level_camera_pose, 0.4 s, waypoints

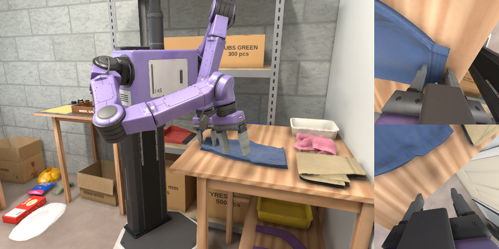R 151 305 761, 25 97 -8, 64 -23 -74, 70. L 82 377 1029, 10 99 9, -95 7 31, 47. Base. Camera 393, 0 28 96, 100 1 0
R538576440525597492564477426070 L520594507510599509405507531047 B500500500

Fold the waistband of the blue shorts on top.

L523595507512599509405509530032
